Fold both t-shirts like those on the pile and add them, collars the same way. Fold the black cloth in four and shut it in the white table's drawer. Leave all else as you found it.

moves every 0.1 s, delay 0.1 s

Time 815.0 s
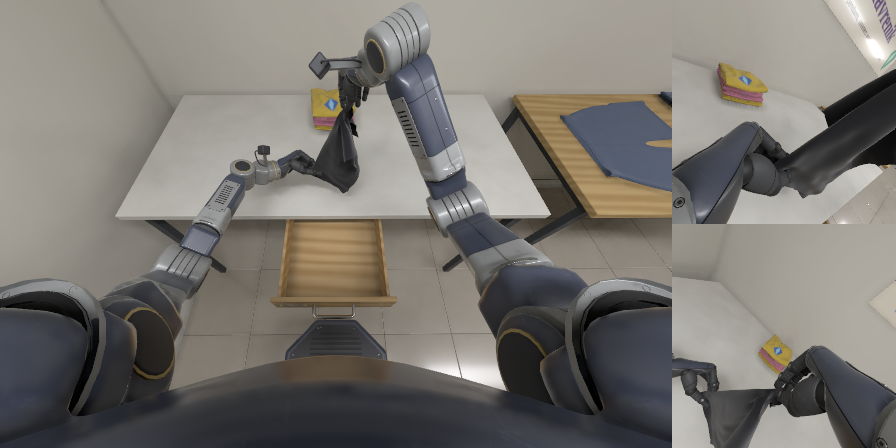C560 R505585375494598520474479594000t516544623i521555626m505553625r487547622l473549609e558597309 L484643379591540488487501401000t514464625i522451625m502453626r488453621l472414610e419618283 E500560

hold
hold
hold
hold
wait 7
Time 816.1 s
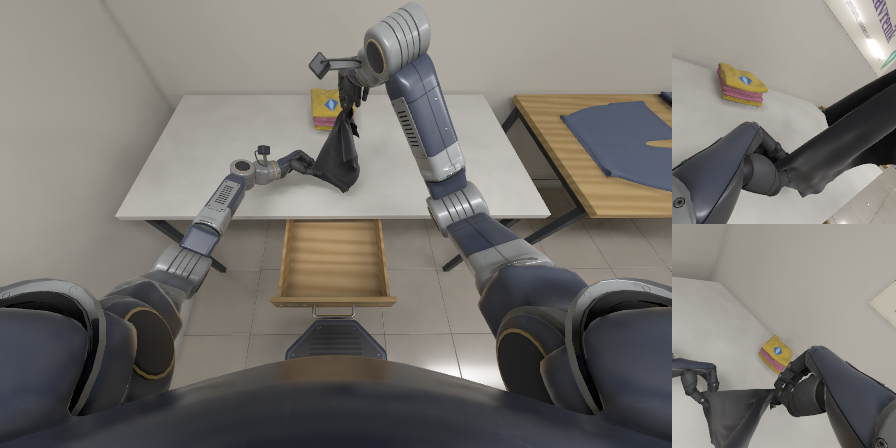C560 R505585375494598520474479594000t516544623i521555626m505553625r487547622l473549609e558597309 L484643379591540488487501401000t514464625i522451625m502453626r488453621l472414610e419618283 E500560

hold
hold
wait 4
R505498494 L496494494501499504500
R510498490500501500500 L492488488502499509500e482498490
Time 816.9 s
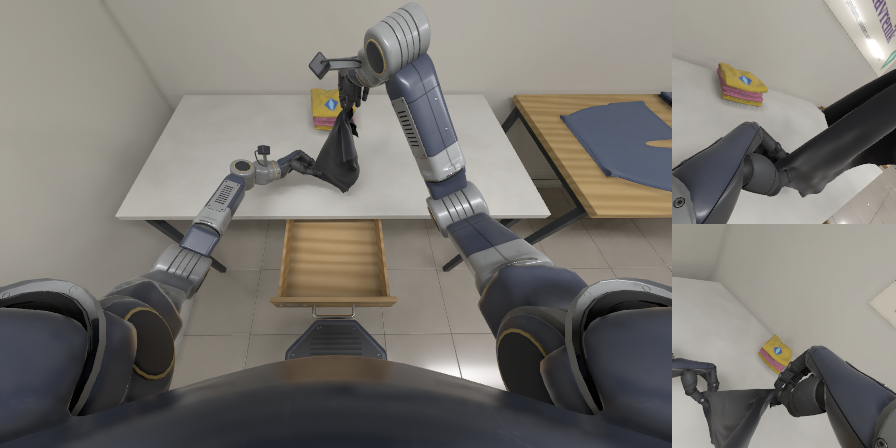C560 R505585375494598520474479594000t516544623i521555626m505553625r487547622l473549609e558597309 L484643379591540488487501401000t514464625i522451625m502453626r488453621l472414610e419618283 E500560

R512498487 L490486486503499510500e479496490
R512498487499501499500 L490485487503499510500
R511499488 L491485487503500511500
R511499489499500500500 L491486487502500511500
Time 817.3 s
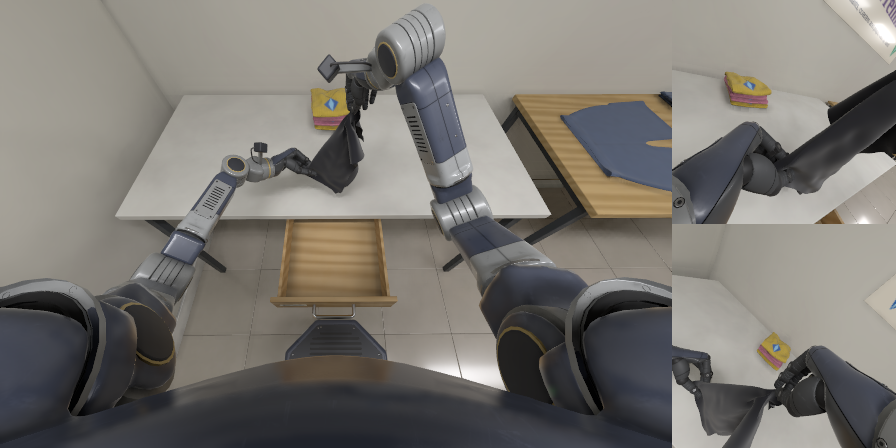C560 R510585371495598519475480595000t516544623i521555626m505553625r487547622l473549609e561599307 L479638373583555492488503401000t514464625i522451625m502453626r488453621l472414610e409616277 E500560

R511500488e509502497 L491485487502499510500
R510500488499500500500 L492484487503500510500
R510501488 L493484486503500511500
R510501488499501500500 L493484487502499511500
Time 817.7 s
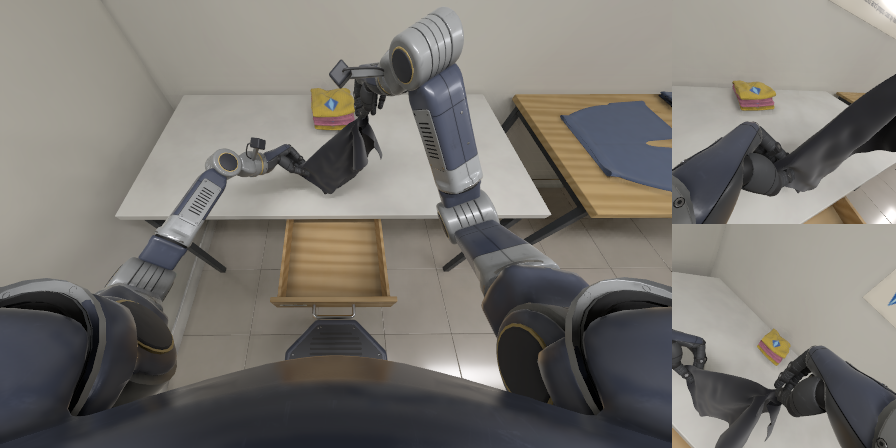C560 R514585366495598518475481595000t516544623i521555626m505553625r487547622l473549609e564600306 L475633369575566494489504401000t514464625i522451625m502453626r488453621l472414610e403614274 E500560

R509501488 L493483487502499510500
R509501488 L494483487503500510500
R509502488499500499500 L494483487503500511500e487486502
R508503488 L495482487502500511500e487484503
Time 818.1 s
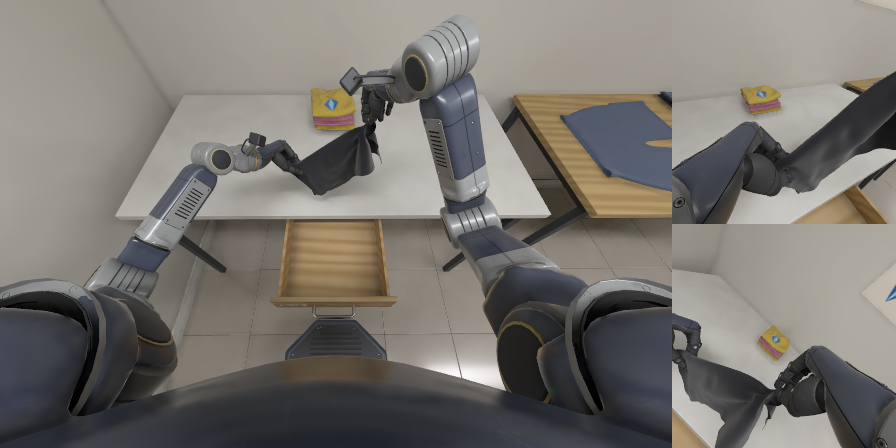C560 R518586362495598518476482595000t516544623i521555626m505553625r487547622l473549609e566603304 L471626364563577498489507401000t514464625i522451625m502453626r488453621l472414610e398610272 E500560

R507503489499501500500 L495482487502499511500e490485504
R507503488 L496482486503499510500e491486504
R507503488 L496482486503500510500
R507504488499501499500 L496482487502500511500
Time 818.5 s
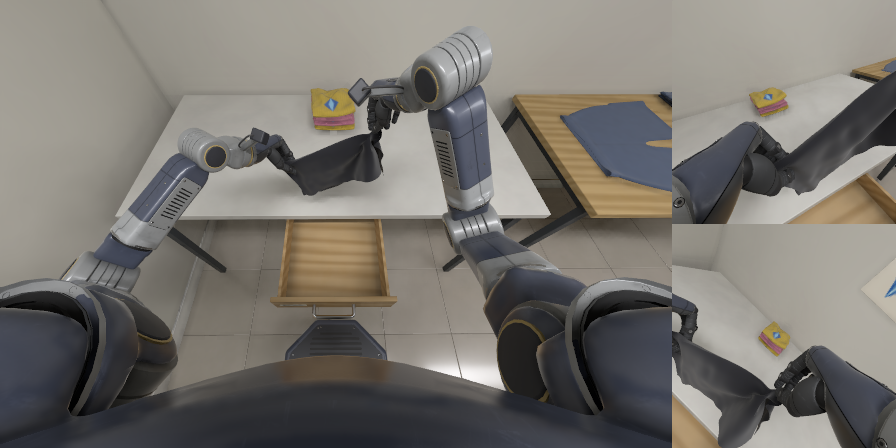C560 R521587357496599517477483596000t516544623i521555626m505553625r487547622l473549609e568605302 L469619358550587502490509401000t514464625i522451625m502453626r488453621l472414610e393603273 E500560

R506504489 L497481487502499511500
R505504489 L498481487502499510500
R505504488499500500500 L498481487502500510500
R504504488 L499481486503500511500
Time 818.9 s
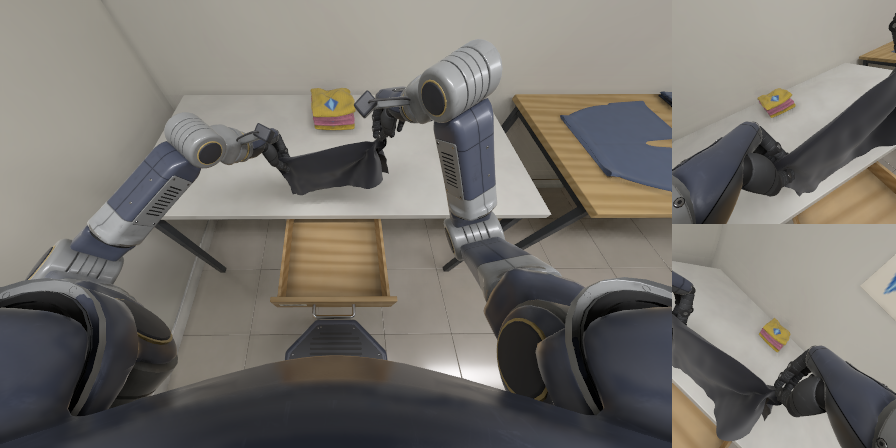C560 R523589352497599516478484596000t516544623i521555626m505553625r487547622l473549609e569608299 L466610352533594506489510401000t514464625i522451625m502453626r488453621l472414610e389594277 E500560

R504505488499501500500 L499481486503499511500
R503505488 L499481487502499510500
R503505489 L500481487502500510500e499474514
R502505489 L501481487502500511500
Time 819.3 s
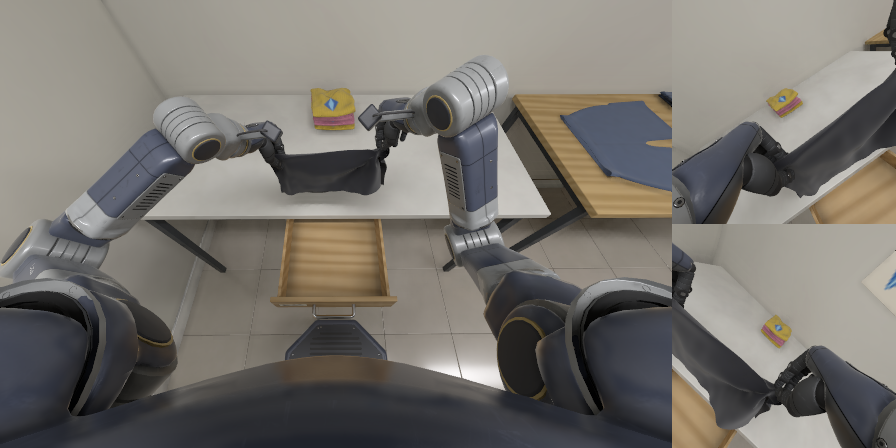C560 R525591347497599515478485596000t516544623i521556626m505553625r487547622l473549609e569610297 L465603348520598510489512401000t514464625i522451625m502453626r488453621l472414610e388588281 E500560

R502505488499500499500 L501481487503499511500
R501505489 L502482487503499510500
R501503493 L501489492501500506500
L501496497500500502500
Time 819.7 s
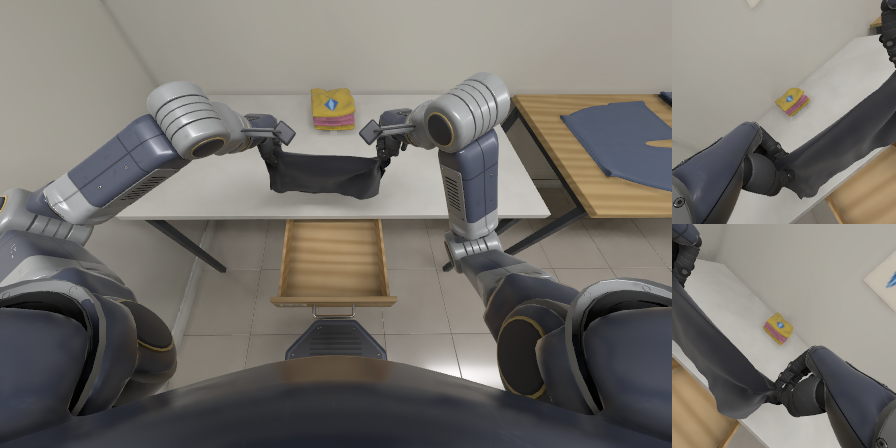C560 R525594343497599514478486597000t516544623i521556626m505553625r487547622l473549609e569613295 L465595343504599514487515402000t514464625i522451625m502453625r488453621l472414610e389576288 E500560

L500499499
hold
hold
hold
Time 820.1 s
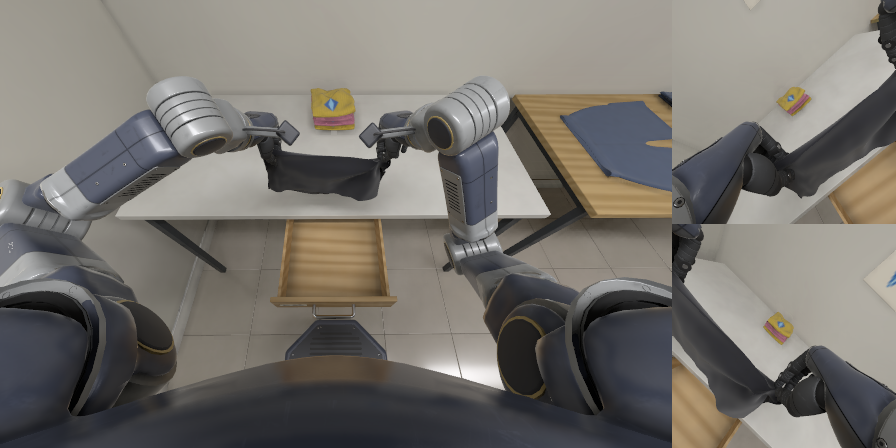C560 R525594343497599514478486597000t516544623i521556626m505553625r487547622l473549609e569613294 L465594342502599514487514402000t514464625i522451625m502453625r488453621l472414610e389575289 E500560

hold
R501499499500501500500
hold
hold
